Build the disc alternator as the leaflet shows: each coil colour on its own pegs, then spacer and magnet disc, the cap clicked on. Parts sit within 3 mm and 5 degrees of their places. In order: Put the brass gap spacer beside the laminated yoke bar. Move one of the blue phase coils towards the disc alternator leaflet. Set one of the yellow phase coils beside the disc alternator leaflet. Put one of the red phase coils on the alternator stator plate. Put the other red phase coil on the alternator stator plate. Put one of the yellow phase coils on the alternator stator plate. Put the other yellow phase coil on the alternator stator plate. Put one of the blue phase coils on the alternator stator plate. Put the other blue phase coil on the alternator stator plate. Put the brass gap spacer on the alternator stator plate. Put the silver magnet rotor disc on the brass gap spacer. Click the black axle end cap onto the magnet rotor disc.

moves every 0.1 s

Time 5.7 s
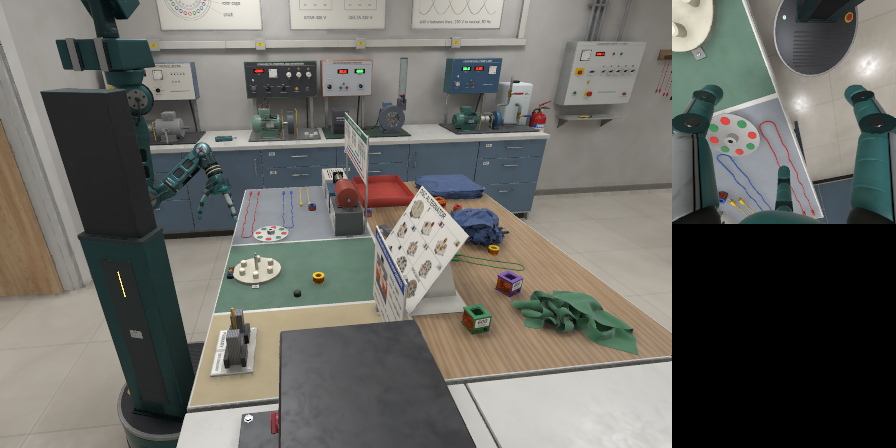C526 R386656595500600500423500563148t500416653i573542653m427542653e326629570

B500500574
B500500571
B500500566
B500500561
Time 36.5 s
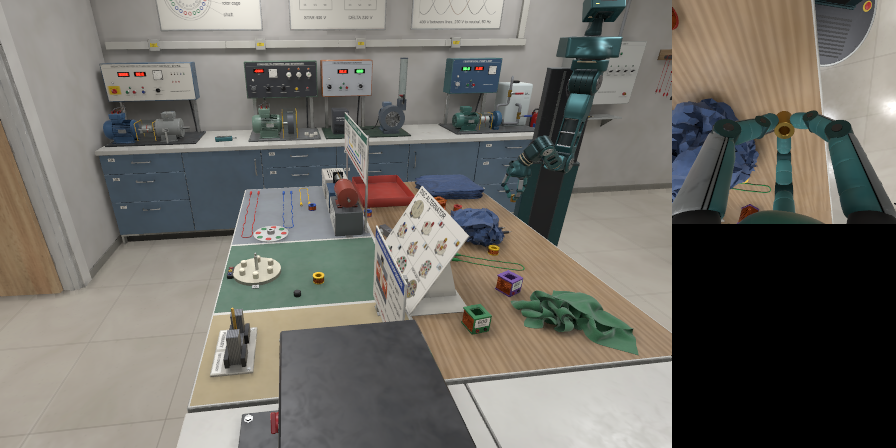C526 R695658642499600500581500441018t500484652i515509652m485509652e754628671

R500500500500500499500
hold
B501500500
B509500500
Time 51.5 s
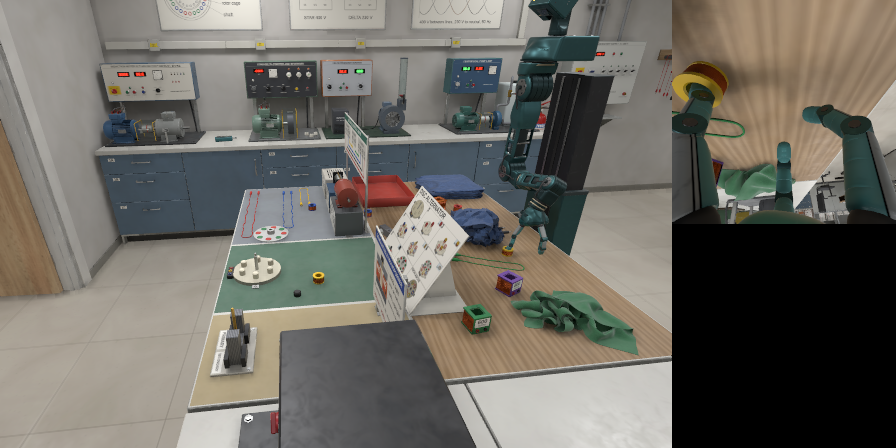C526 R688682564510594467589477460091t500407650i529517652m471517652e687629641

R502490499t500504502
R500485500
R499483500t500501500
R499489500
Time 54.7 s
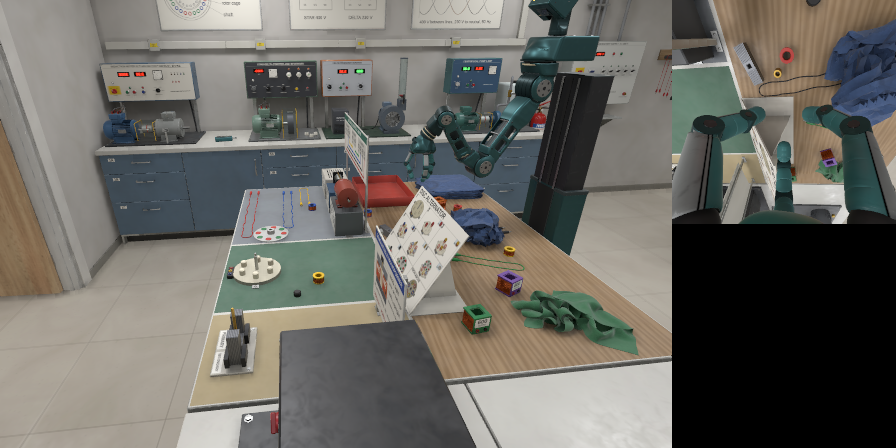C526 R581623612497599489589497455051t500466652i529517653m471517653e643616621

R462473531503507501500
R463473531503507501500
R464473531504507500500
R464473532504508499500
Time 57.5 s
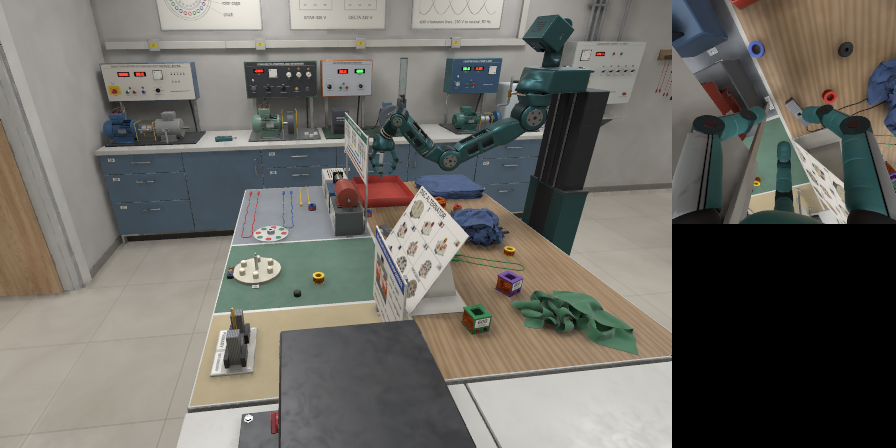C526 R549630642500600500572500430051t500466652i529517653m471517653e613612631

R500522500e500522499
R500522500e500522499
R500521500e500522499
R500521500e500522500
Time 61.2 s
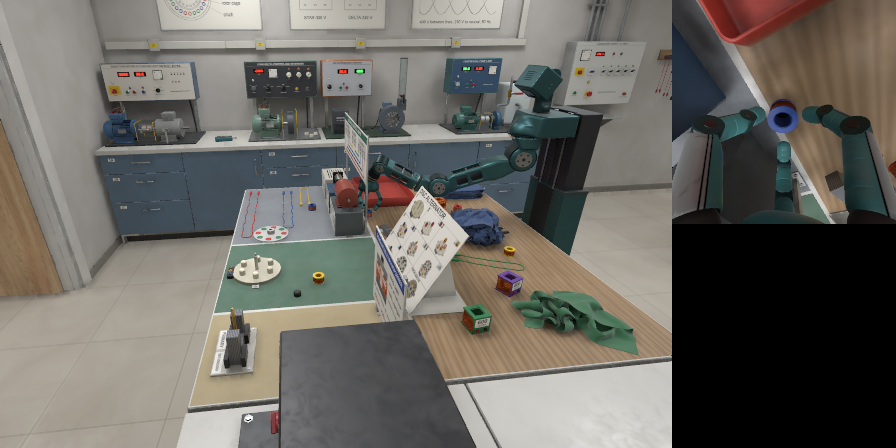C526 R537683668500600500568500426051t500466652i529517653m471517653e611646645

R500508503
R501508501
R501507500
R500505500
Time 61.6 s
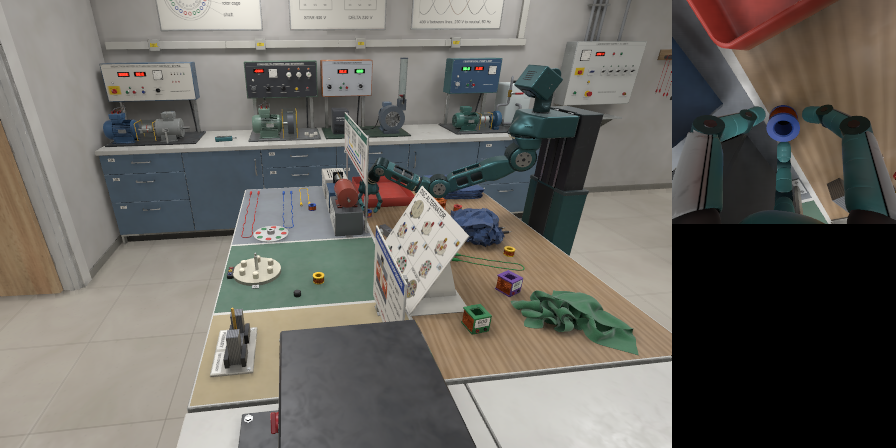C526 R537686668500600500568500426051t500466652i529517653m471517653e612647645

hold
hold
hold
Rt500505500i495497500m505497500
hold
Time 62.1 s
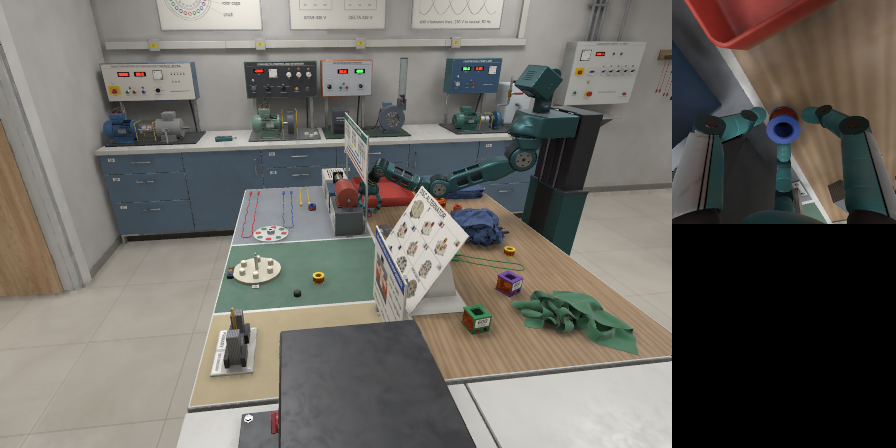C526 R537686668500600500568500426046t500469652i527516653m473516653e612647645

Rt500505500i495497500m505497500
Rt500505500i495497500m505497500
Rt500505500i495497500m505497500
Rt500501500i495497500m501499500
Rt500508497i490494495m511494495
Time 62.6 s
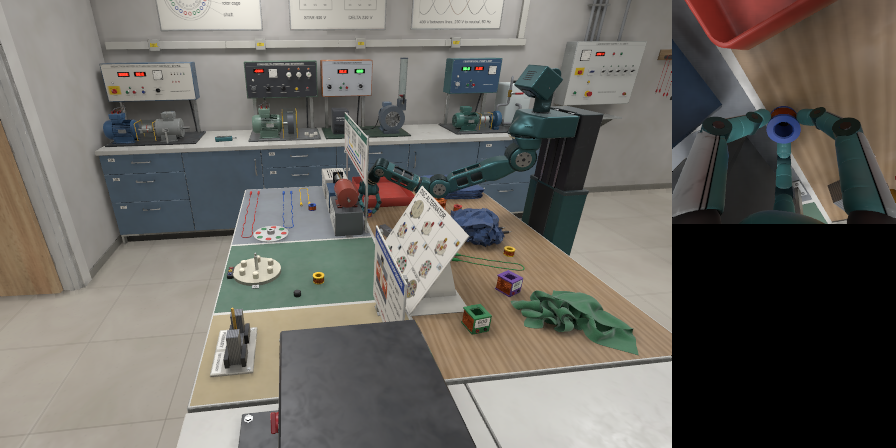C526 R537686668500600500568501426037t500473653i523513653m477513654e612647645

Rt500516493i480489489m521488489
Rt500517493i480488489m522487488
Rt500515493i482489490m520488489
R500495501500501500500m520488490
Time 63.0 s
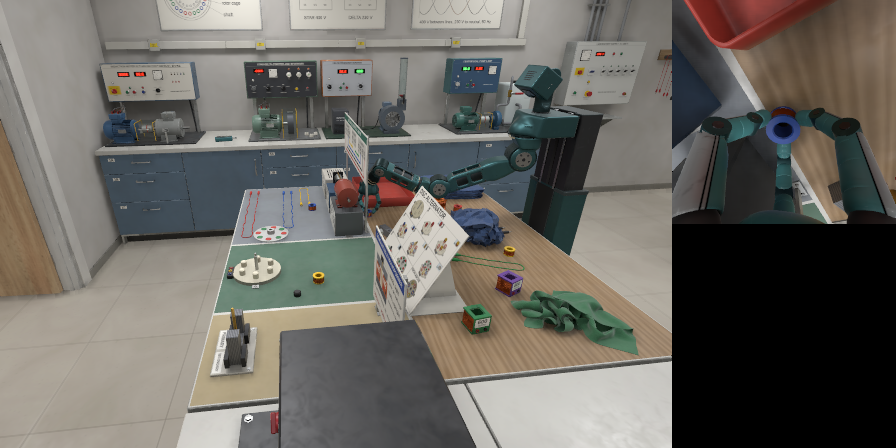C526 R537687668500600500568500426034t500474652i521512652m478513652e612647645

R501486503500503500500t500515494
R501481506500507501500
R503483509500512502500
R504487512500516502500t500517493i480488489m522487488
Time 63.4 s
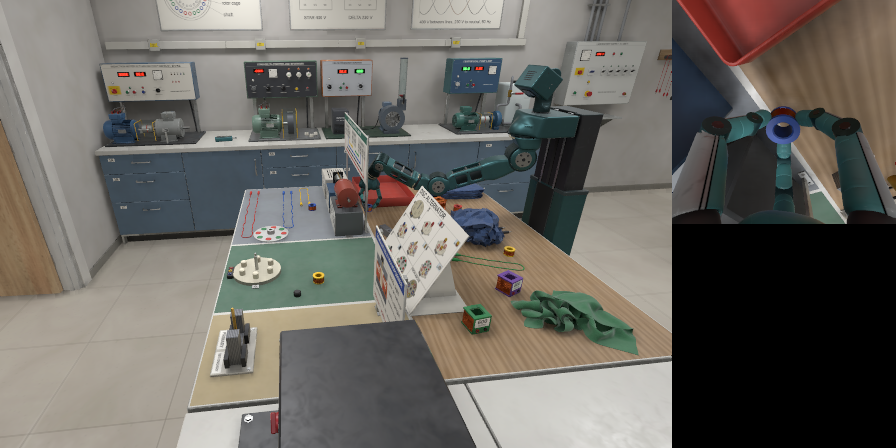C526 R538680671498600500558502418034t500474652i521512652m478513652e611645646

R505489514500519502500t500519491i477487487m524485486
R504490514500520502500t500521490i475485485m527484484
R504491513500520503500
R504492512499519503500
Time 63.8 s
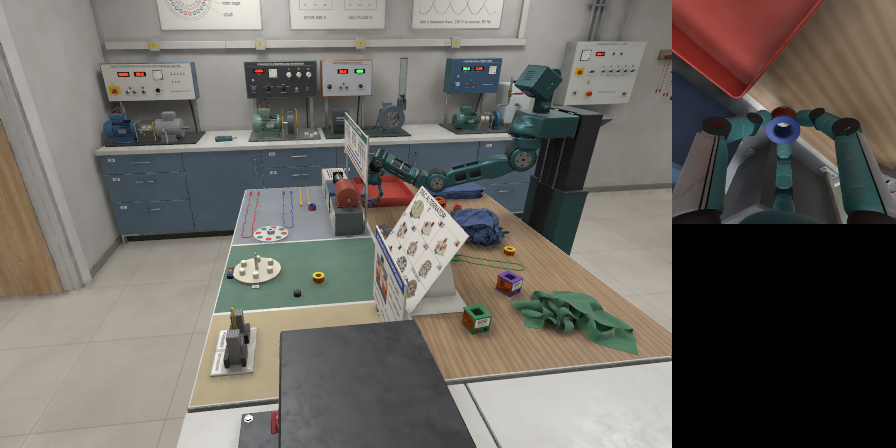C526 R539676677494600501532503405034t500474652i521512652m478513652e610641647

R504493512499519503500
R503492512499519504500
R502492511499519504500
R502493510499519504500
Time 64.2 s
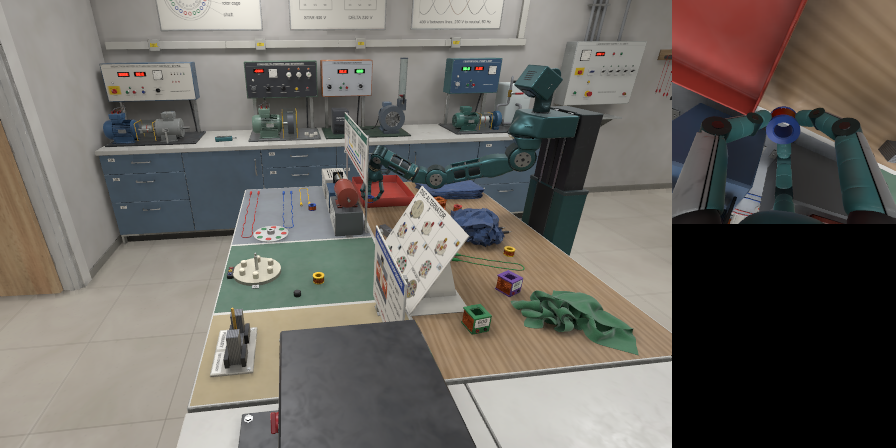C526 R540673682489599501505502400034t500474652i521512652m478513652e609638650

R502493510499519504500
R501494509498519504500
R500494509498519505500
R501495509498519505500
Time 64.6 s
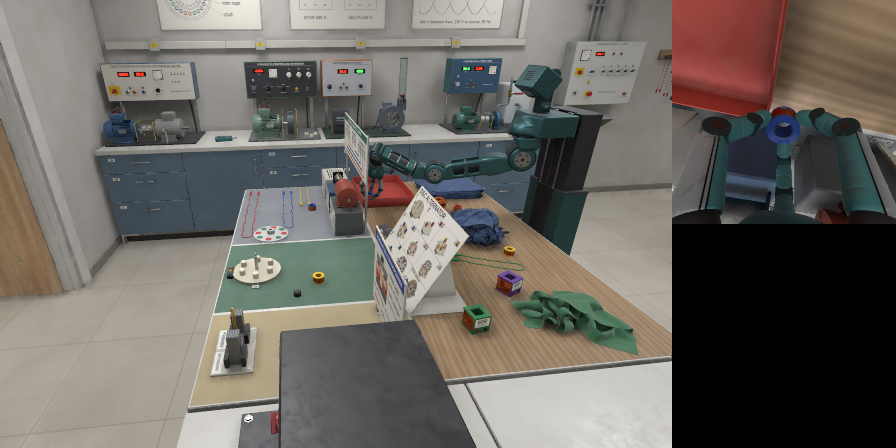C526 R540671686483598503478499403034t500474652i521512652m478513652e608633652

R501495509498519506500
R500495509497519506500
R500497508496519506500
R499497508496518506500
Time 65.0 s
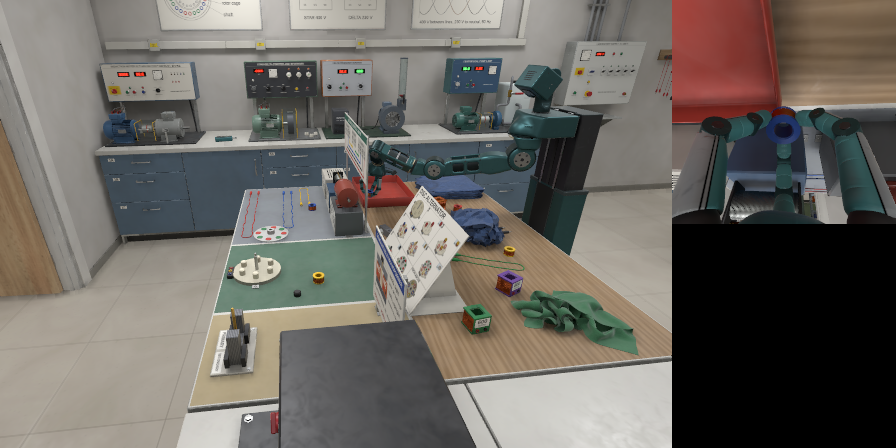C526 R540669690475597504452491413034t500474652i521512652m478513652e607629654

R499498508496518506500
R499498508496518506500
R499498507496518507500
R498499507495518507500
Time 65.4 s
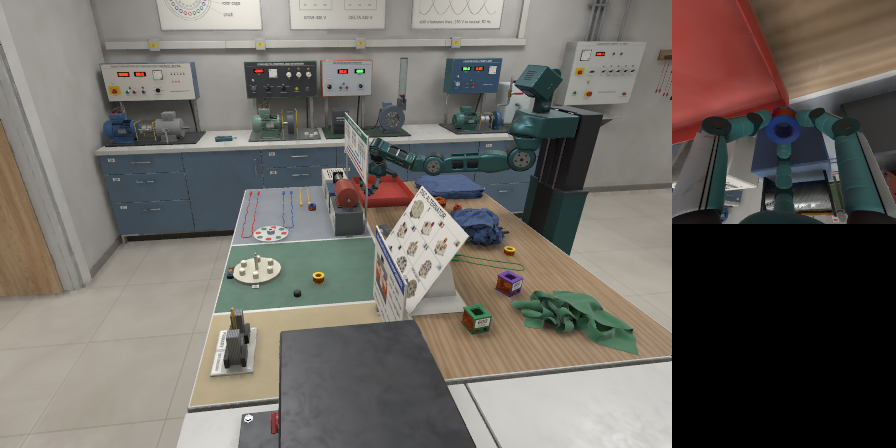C526 R539669693467594506433481429034t500474652i521512652m478513652e608625657

R498499507495518507500
R498499507494518507500m526483484
R498500506494518507500m526483484
R498499506493517507500m526483484
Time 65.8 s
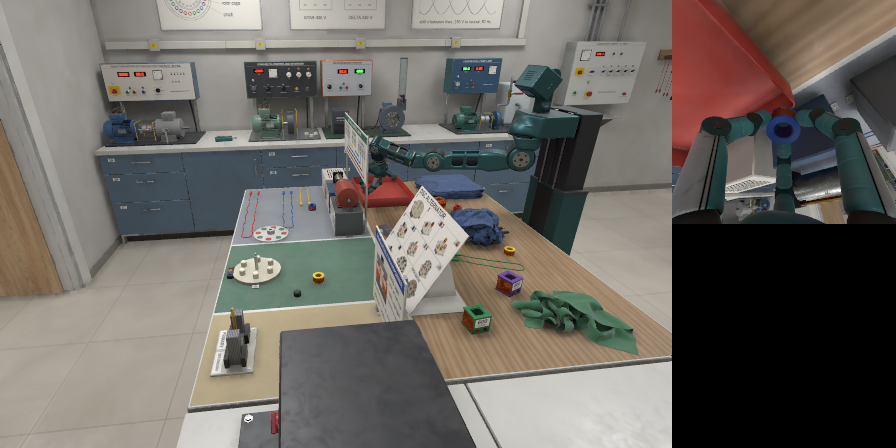C526 R538669696460591508419468450034t500474652i521512652m478513652e608622660

R497500505493517507500m526483484
R497500504493517506500m526483484
R498500504492517506500m526483484
R498499504492517507500m526483484
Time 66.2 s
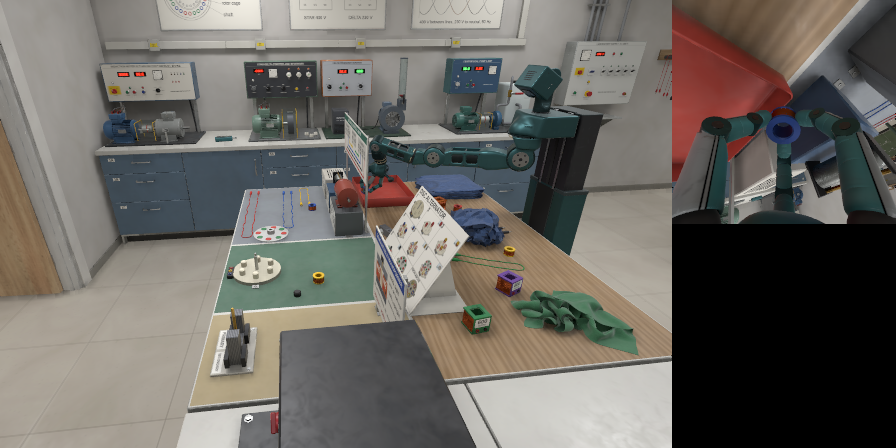C526 R537669698453588509413457476034t500474652i521512652m478513652e609618663

R498501503492517507500m526483484
R497501502491516506500m526483484
R497500502490516506500m526483484
R497499502490516506500m526483484
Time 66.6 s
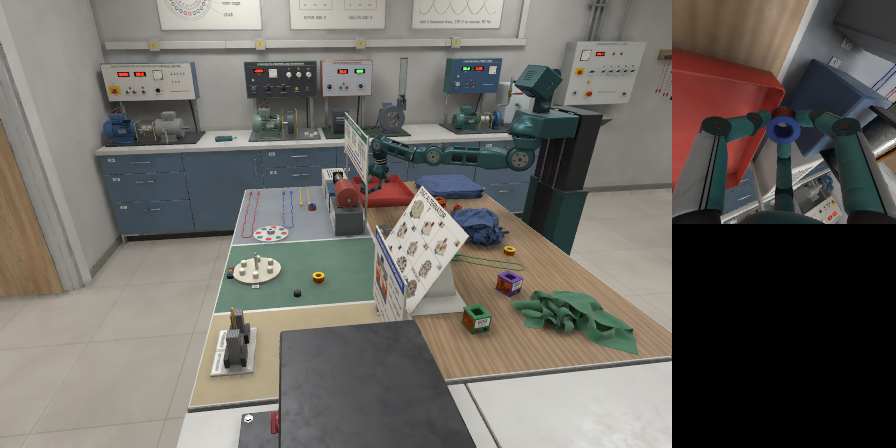C526 R535669699448585510415447503034t500474652i521512652m478513652e610617666

R498500501490516505500m526483484
R498500500490516505500m526483484
R498500499489516505500m526483484
R498501499488516505500m526483484
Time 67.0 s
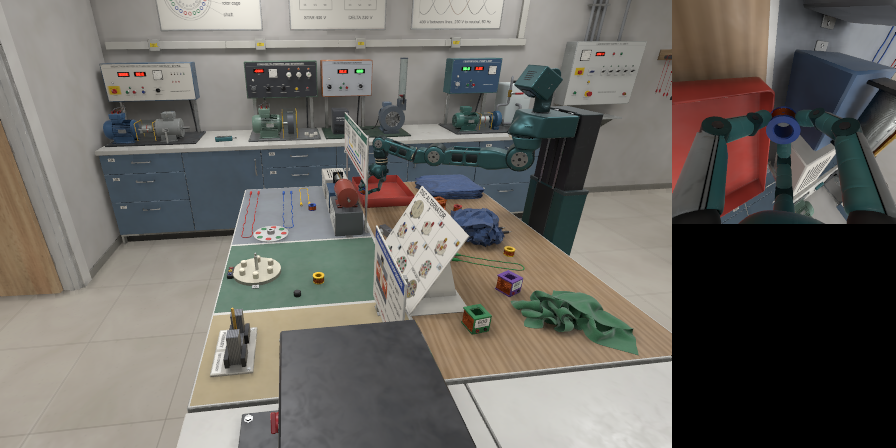C526 R534669698444583510423444530034t500474652i521512652m478513652e611618669

R498500499488515504500m526483484
R498501497488515504500i475485485m526483484
R498500496488515503500m526483484
R499501496488515503500m526483484
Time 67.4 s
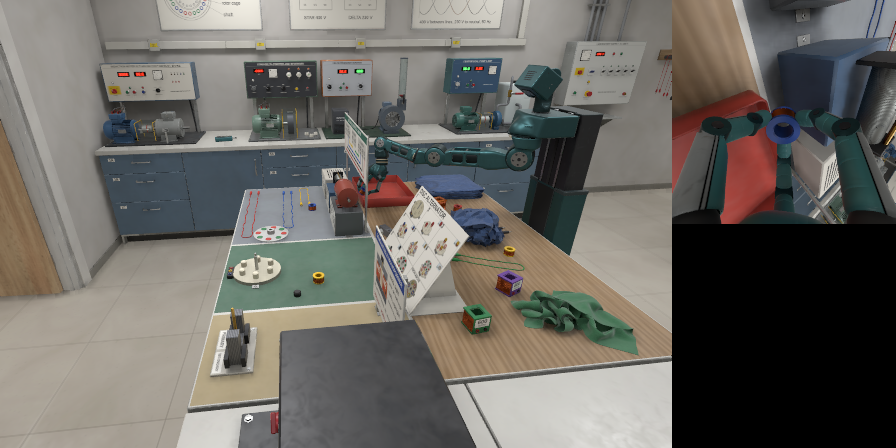C526 R533669697443581508435449556034t500474652i521512652m478513652e613620672

R498498496488515503500m526483484
R499500496490512502500m526483484
R499499497495506501500m526483484
Rm526483484
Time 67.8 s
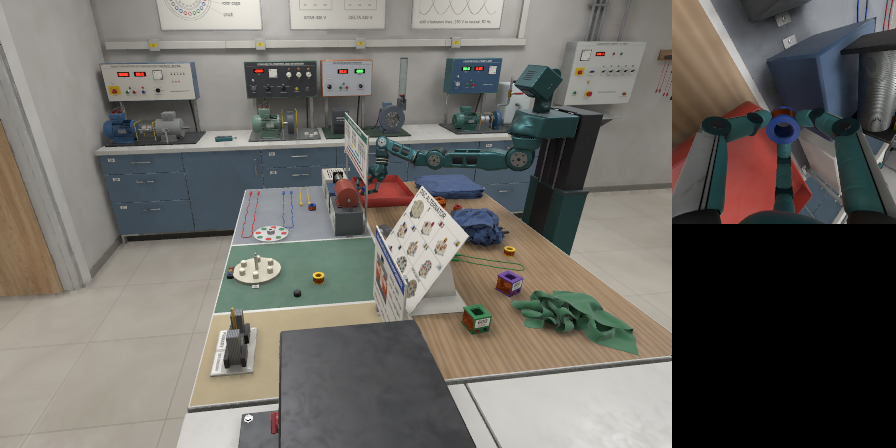C526 R533669696442581507445454570034t500474652i521512652m478513652e614623673

Rm526483484
Rm526482484
R500500498497503500500m526482484
R500500495492509501500i475485485m526482484
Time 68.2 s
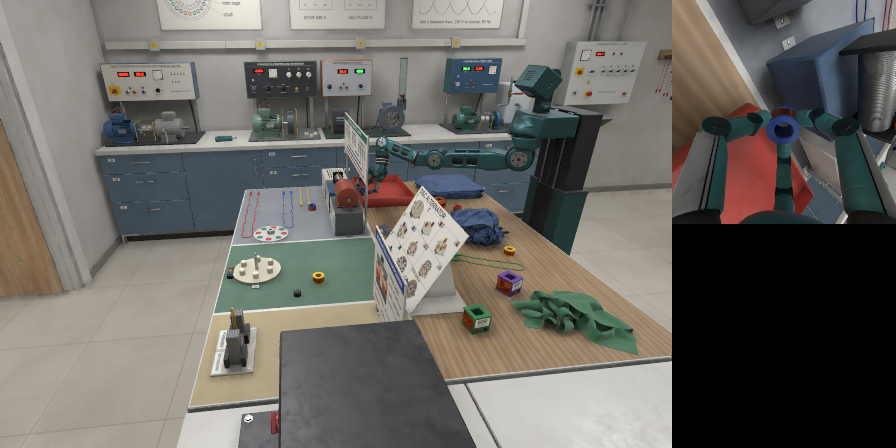C526 R532669695442581507447456573034t500474652i521512652m478513652e614623673

R500500492488513501500m526482484
R500499490487515501500i475485485m526482484
R501498488486515500500i475485485m526482484
R502499486486514500500i475485485m526482484
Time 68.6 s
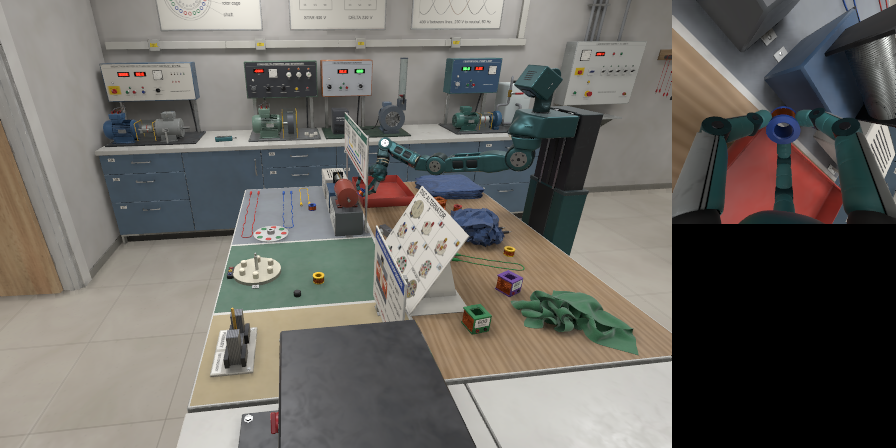C526 R533669691443582503464472589034t500474652i521512652m478513652e615630673

R503498483486514499500i475485485m526482484
R505497480486514498500i475485485m526482484
R507496475486513497500i475485485m525482484
R508495471486513496500i475485485m525482484
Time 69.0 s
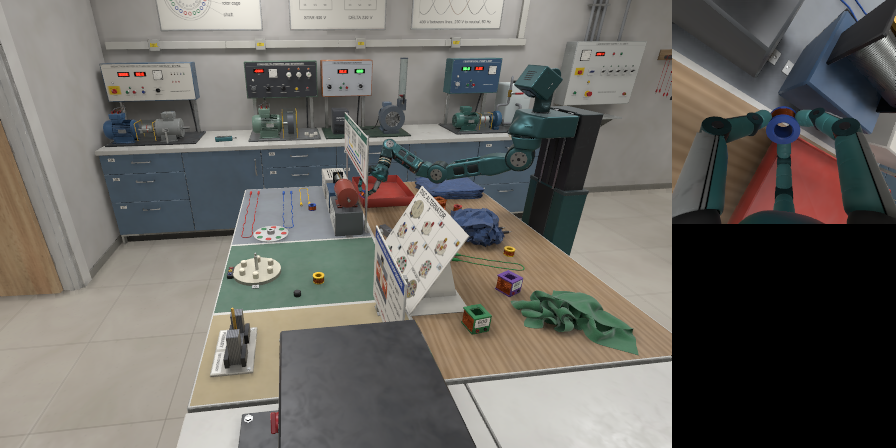C526 R535668682446584498483491598034t500474652i521512652m478513652e617639671

R511494465486513495500i475485485m525482484
R514492460486512494500i475485485m525482484
R517491455486511492500i475485485m525482484
R518489450487511491500i475485485m525482484
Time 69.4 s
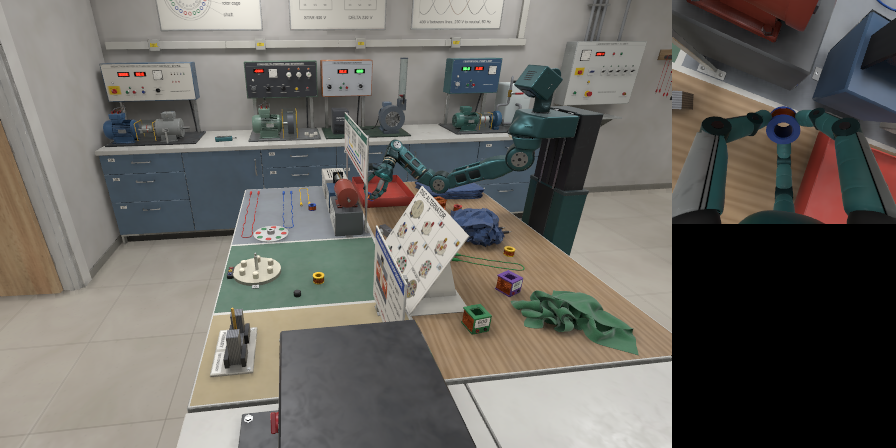C526 R541664664454588490500511599034t500474652i521512652m478513652e619649665

R519488448488510490500i475485485m525482484
R520488447490508490500i475485485m525482484
R519488447491507490500i475485485m525482484
R519488447493506490500i475485485m525482484
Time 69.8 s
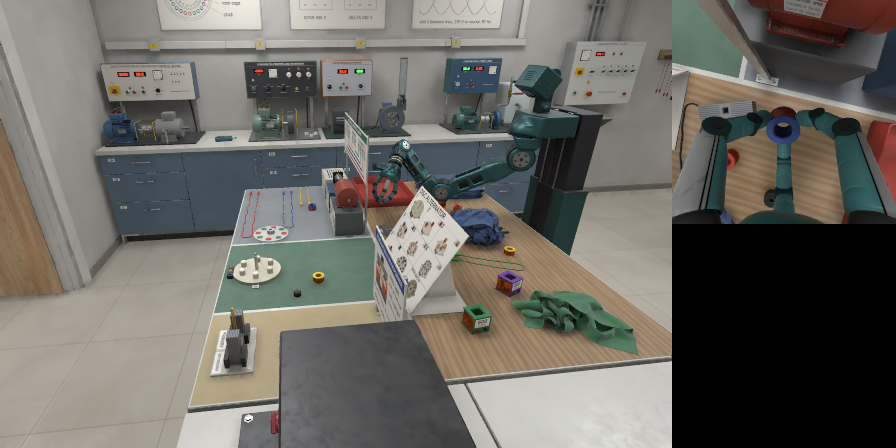C526 R550660642465592483514523596034t500474652i521512652m478513652e619656656

R518487447494505490500i475485485m525482484
R517488446495505489500i475485485m525482484
R514490446496506489500i475485485m525482484
R510491445497507488500i475485485m525482484
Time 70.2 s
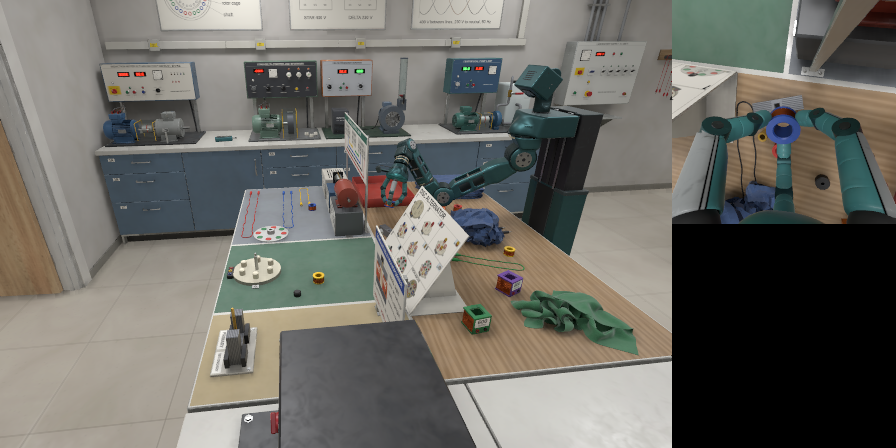C526 R557655620478595480526526593034t500474652i521512652m478513652e616656644

R502495447499509488500i475485485m525482484
R492499453501512488500i475485485m525482484
R483505462502514489500i475485485m525482484
R476510472503516491500i475485485m525482484
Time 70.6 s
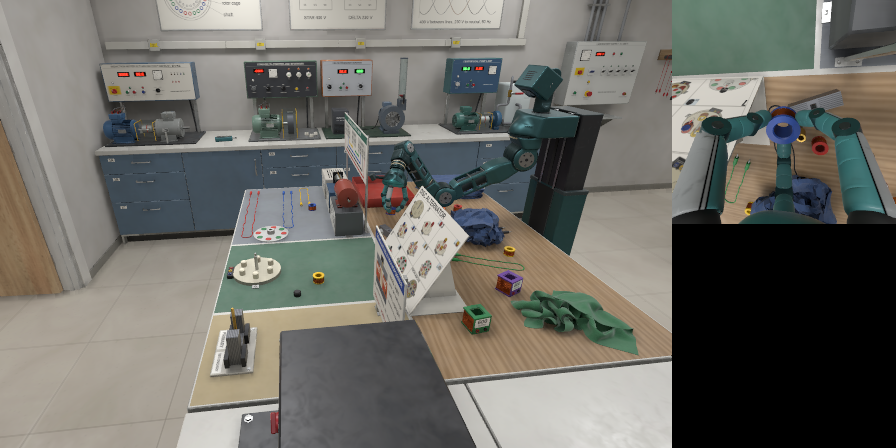C526 R554656601491598484546518587034t500474652i521512652m478513652e613651630

R470514480504518493500i475485485m525482484
R467517485505519495500i475485485m525481484
R465521489505519496500i475485485m525481484
R464525491505519497500i475485485m525481484
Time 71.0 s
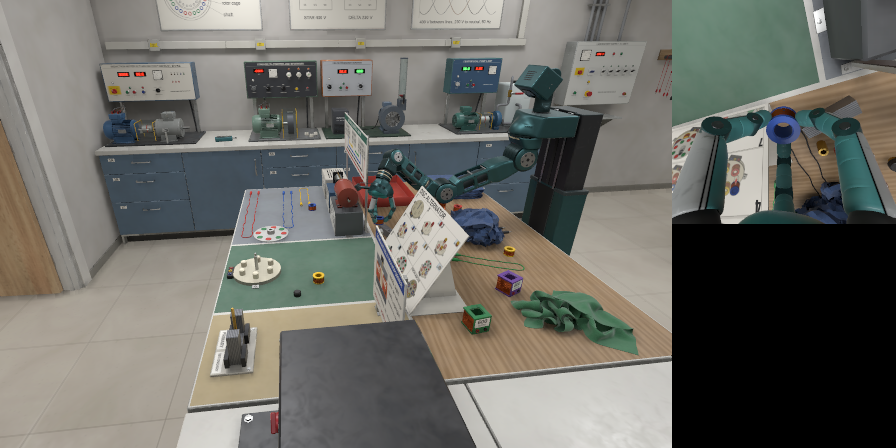C526 R540664595497600492569507572034t500474652i521512652m478513652e610643621

R465527494504518497500i475485485m525481484
R468529496504517498500i475485485m525481484
R474527498504515500500i475485485m525481484
R482523500503512501500i475485485m525481484
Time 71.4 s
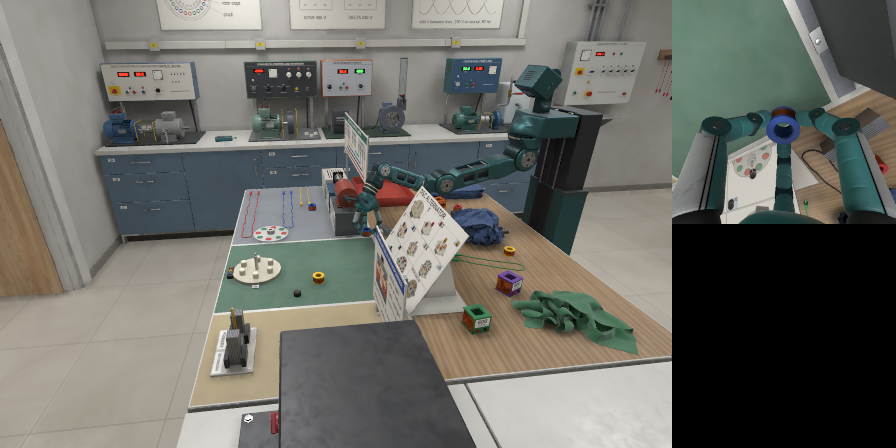C526 R529675593500600498584501555034t500474652i521512652m478513652e607632616

R490514501502507501500i475485485m525481484
R496507502i475485485m525481484
Ri475485485m525481484
Ri475485485m525481484
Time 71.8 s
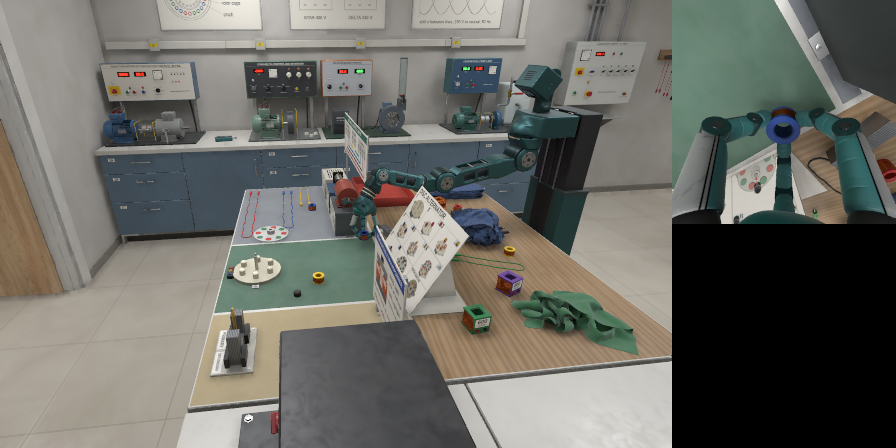C526 R527678593500600499586500551034t500474652i521512652m478513652e606630615

Ri475485485m525481484
Ri475485485m525481484
R500501500i475485485m525481484
R501507500501501500500i475485485m525481484
R502515500i475485485m525481484
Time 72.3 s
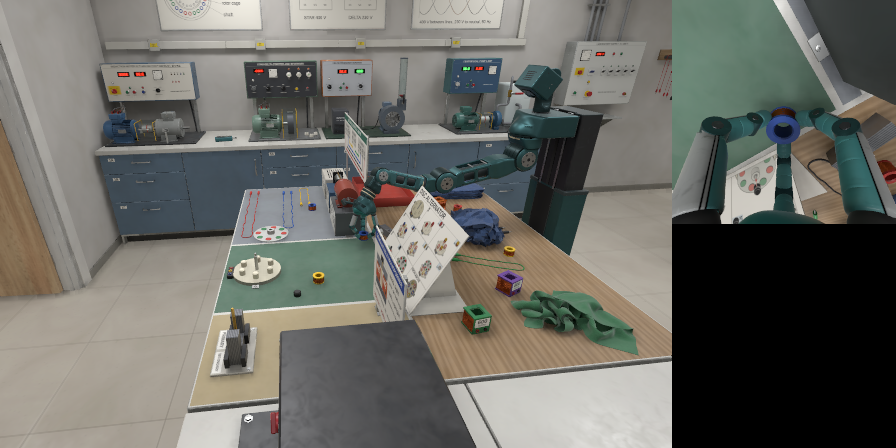C526 R527679593500600500586500551034t500474652i521512652m478513652e607631615

R502518500i475485485m525481484
R501516500i475485485m525481484
R500510500i475485485m525481484
R500506500i475485485m525481484
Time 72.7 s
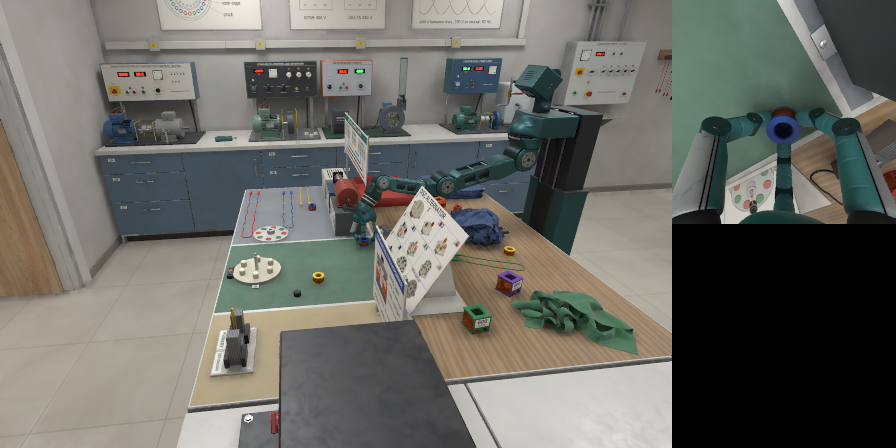C526 R528686593500600500586500551034t500474652i521512652m478513652e607634615

R500503500i475485485m525481484
Ri475485485m525481484
Ri475485485m525481484
Ri475485485m525481484
Rt500516493i481488489m519485489
Rt500505498i493496497m507495497
R500499500t500499500i501500500m499500500
R500498500t500499500
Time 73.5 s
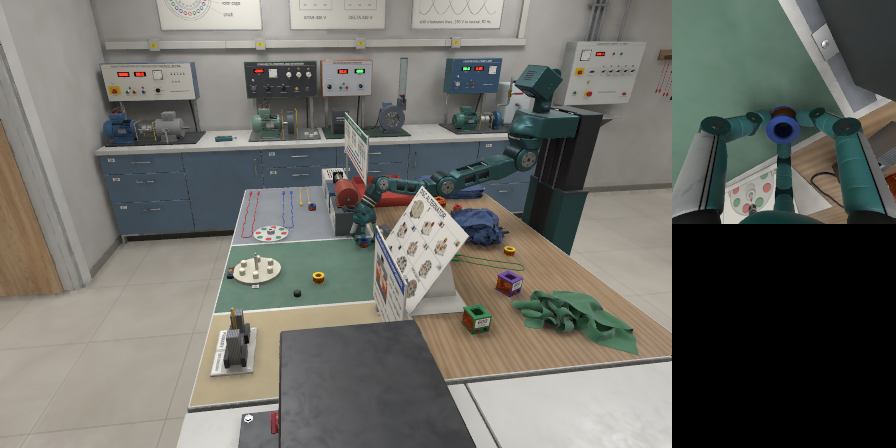C526 R528687593500600500586500551036t500473652i522513652m477513653e608634615

R500496500t500499500i501501500m499501500
R501490500t500498500i501501500m499501500
R502483499t500494500i506503500m495503500
R507473496500498499500t500489500i510506500m491505500
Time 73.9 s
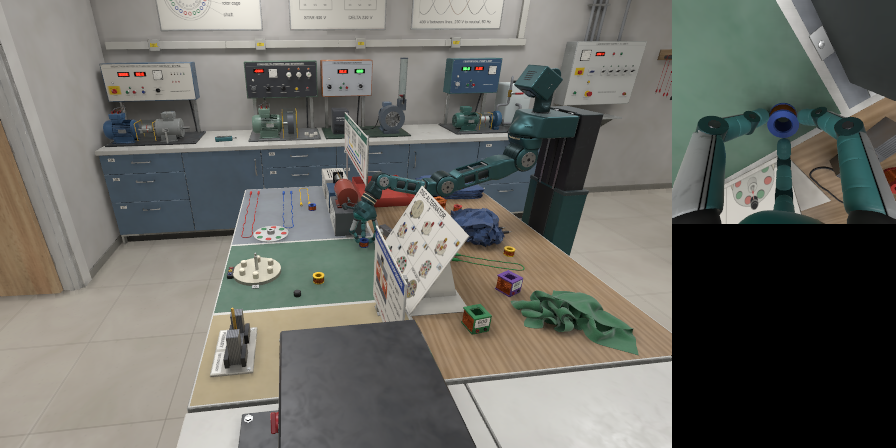C526 R528683593499600500586500551042t500470652i525514652m475515653e607634615

R513466492499496499500t500492500
R518460489499495500500
R521459487499495499500i502501500
R521456486500495499500
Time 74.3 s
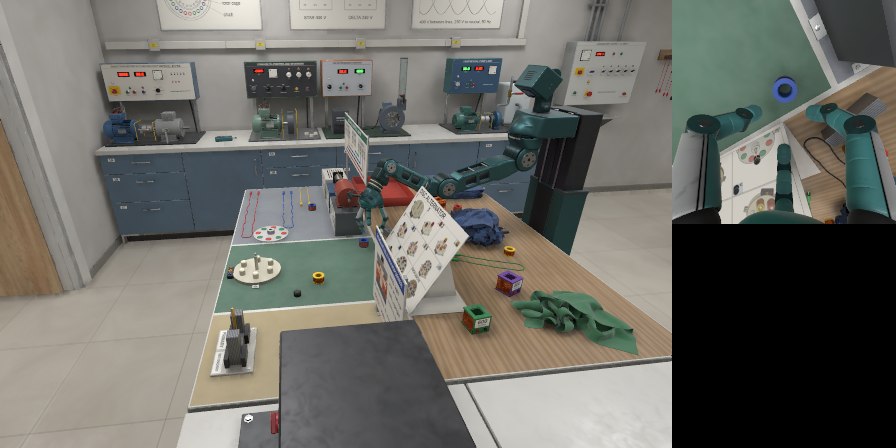C526 R535667589500600499583501556060t500462652i533519653m467519653e608636613

R520456486500496499500
R520458486501496500500
R519464487
R515473488501498499500
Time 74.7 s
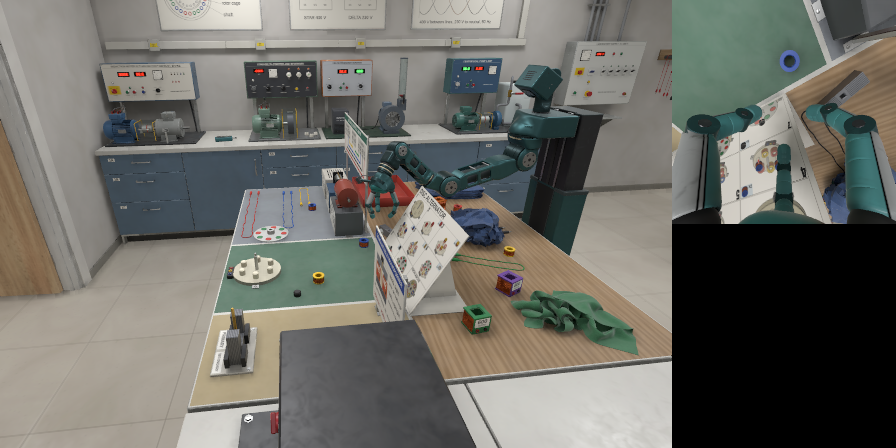C526 R543650583499600500580501560060t500462652i533519653m467519653e608632609

R511482490
R506491494
R502497498500500500500
hold
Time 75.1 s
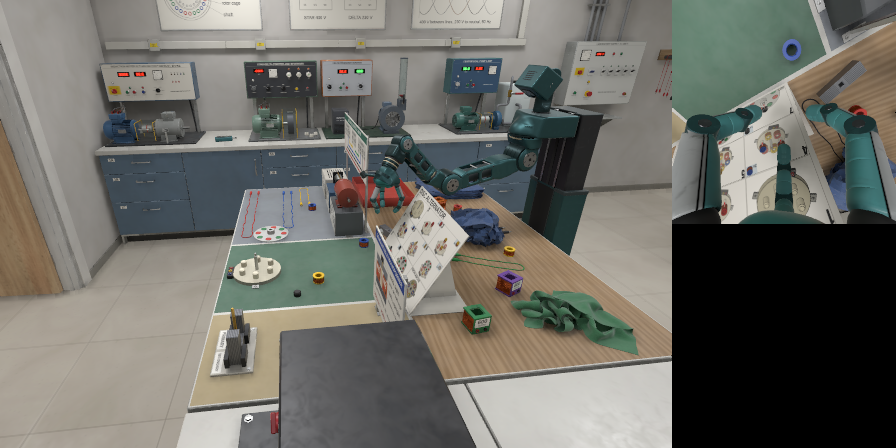C526 R546645581500600500579500561060t500462652i533519653m467519653e609629607

hold
R500499500
R500496500
R500491500e500492500
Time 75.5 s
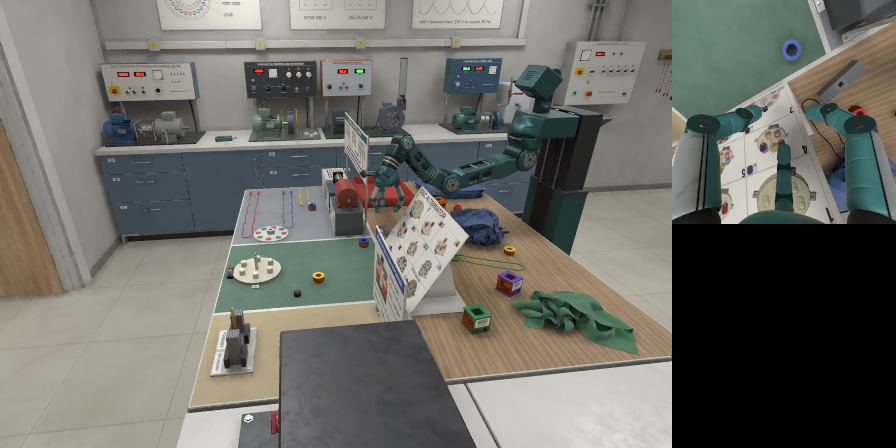C526 R546644581500600500579500561060t500462652i533519653m467519653e608629607

R500485500e501486500
R500479500e500480500
R500478500e500479500
R500478500e500479500
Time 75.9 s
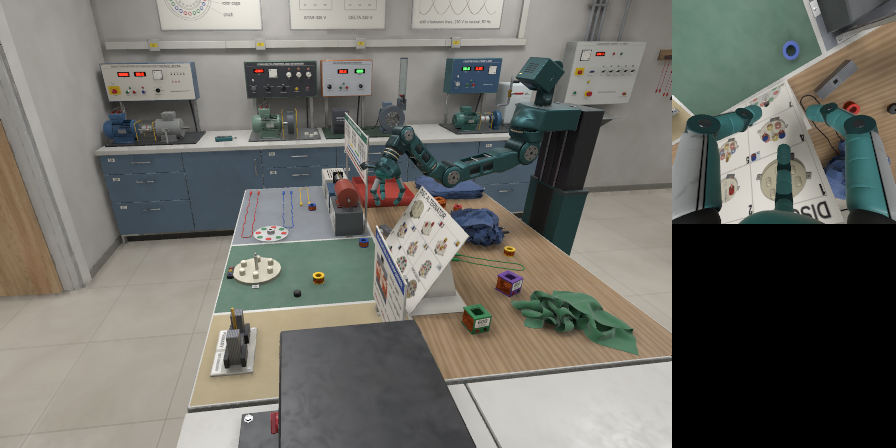C526 R546636581500600500579500561060t500462652i533519653m467519653e608621607

R500478500e500479500
R500481500e500481500
R500482500e500482500
R500482500e500482500
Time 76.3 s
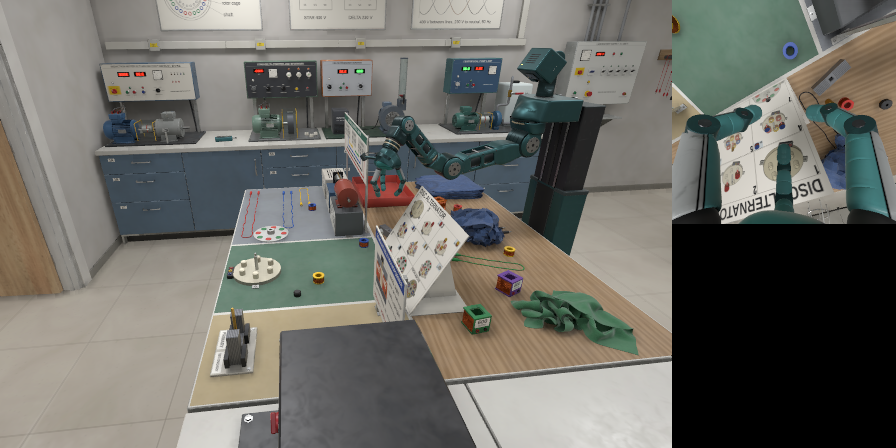C526 R546628581500600500579500561060t500462652i533519653m467519653e608613607

R500482500e500482500
R500482500e500482500
R500482500e500482500
R500482501e500482500
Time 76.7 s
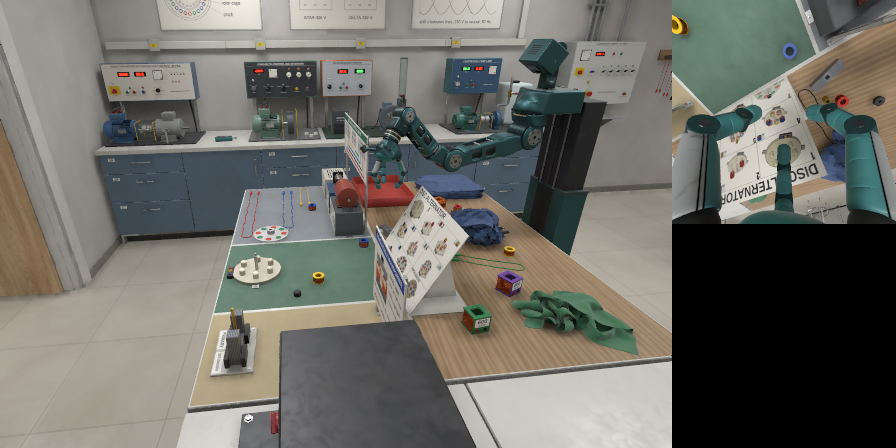C526 R546620581500600500579500561060t500462652i533519653m467519653e608605607

R500482501e500482500
R500482500e500482500
R500482500e500482500
R500482500e500482500
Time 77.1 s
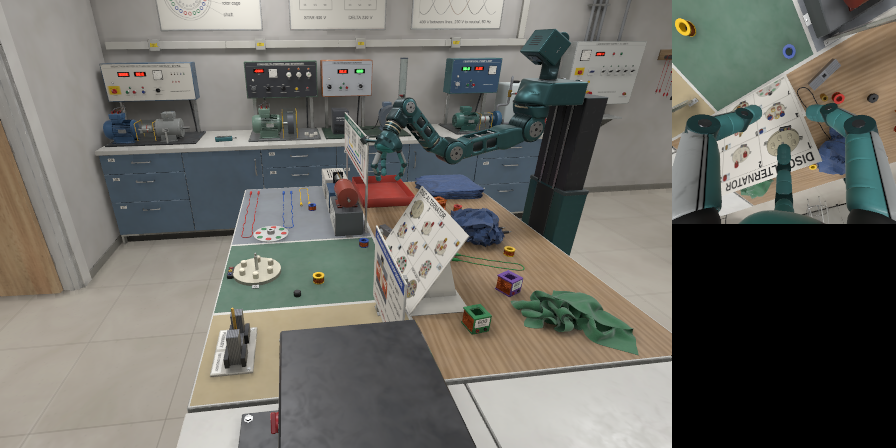C526 R546612581500600500579500561060t500462652i533519653m467519653e608598607

R500481500e501482500
R500481500e500481500
R500482500e500482500
R500484500e501484500
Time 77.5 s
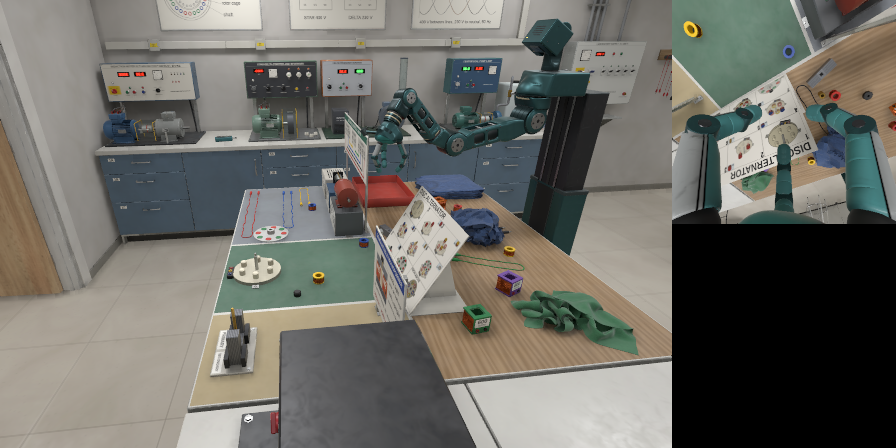C526 R546605581500600500579500561060t500462652i533519653m467519653e608590607

R500489500e501487500
R500495500
hold
hold
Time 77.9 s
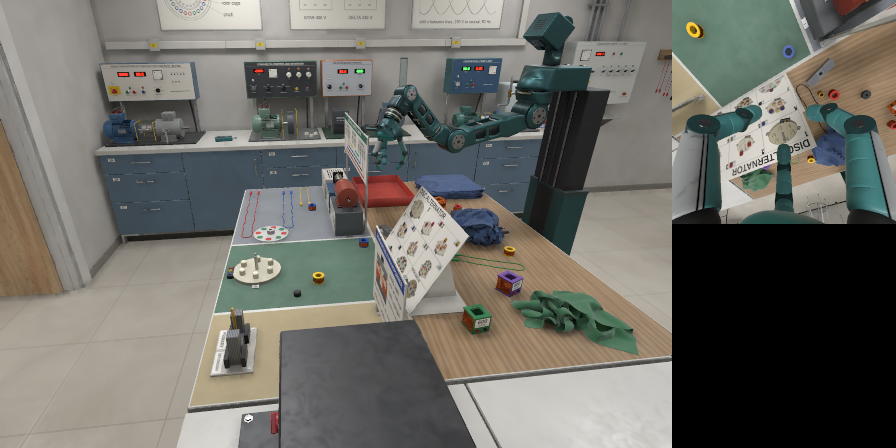C526 R546603581500600500579500561060t500462652i533519653m467519653e609587607

hold
hold
R509499493500498501500
R518499486500495503500
R528501477500492505500
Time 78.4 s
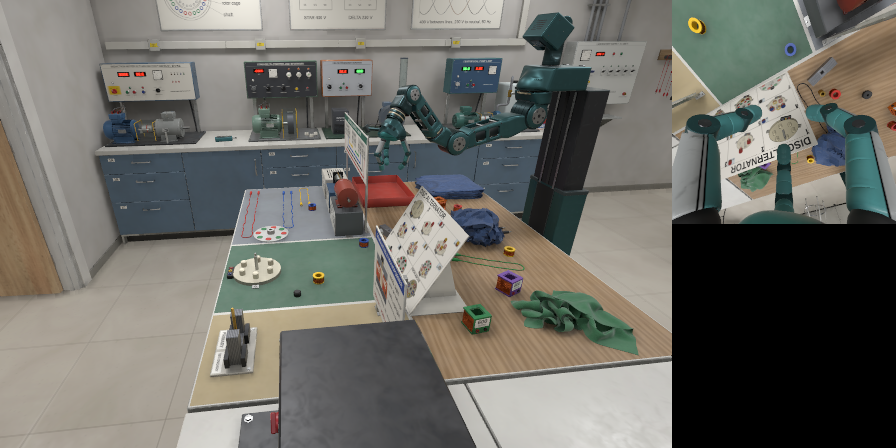C526 R549603578498600500577501563060t500462652i533519653m467519653e610590605

R535503471500490506500
R541507467501490506500
R544510466502490506500
R546513466502490506500
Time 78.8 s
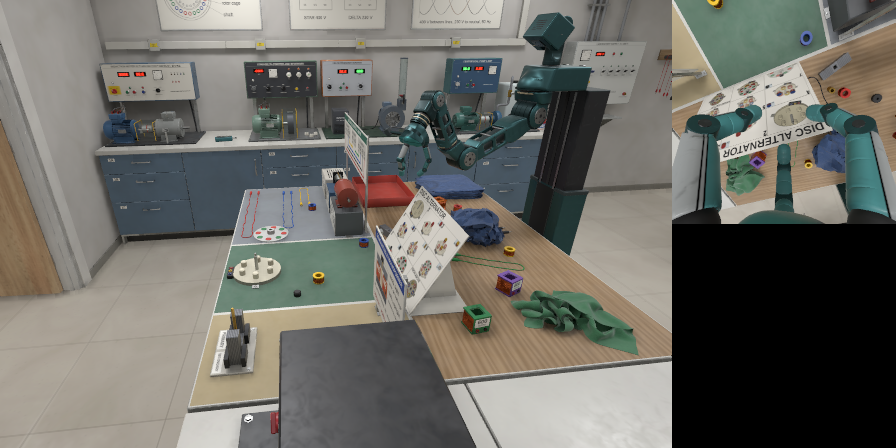C526 R565605566488599500567508574060t500462652i533519653m467519653e618603596

R546515468502491506500
R546518469501492505500
R546519471501492505500
R547521473502491504500
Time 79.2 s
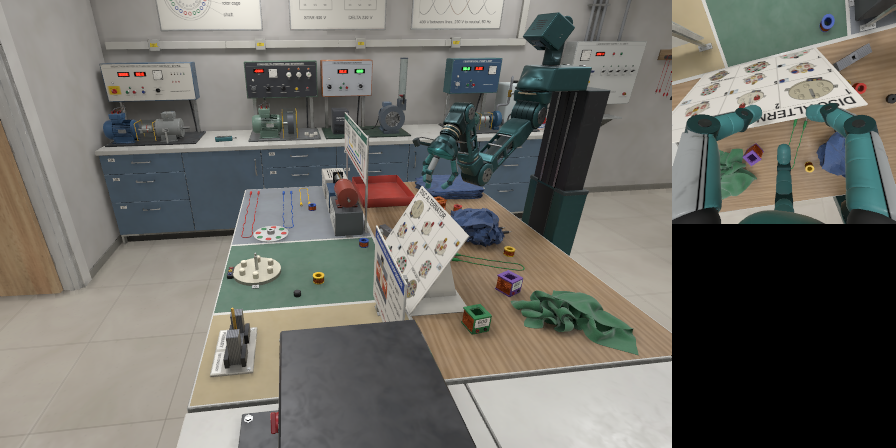C526 R584612553479598500556512582060t500462652i533519653m467519653e632615588

R547522476503491504500
R547523479503491503500
R548525482502491502500
R548527486503491501500
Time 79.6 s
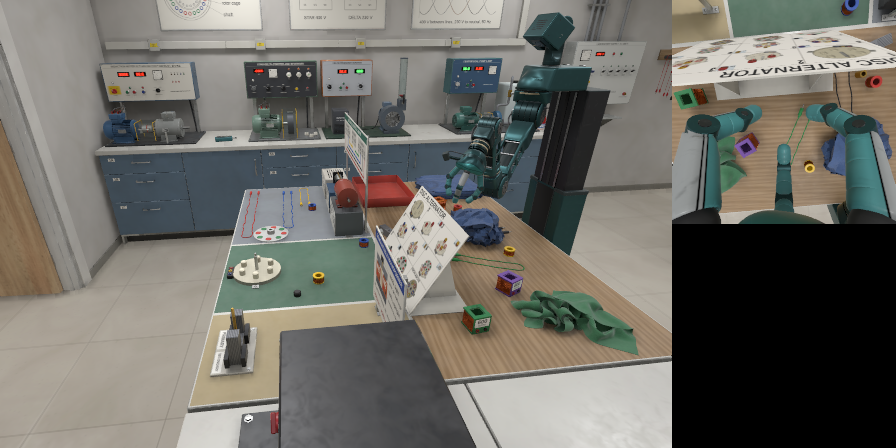C526 R604622544474597500544512589060t500462652i533519653m467519653e647626584

R548528489504490500500
R548529493504489499500
R549531496504488499500
R548531500504488498500
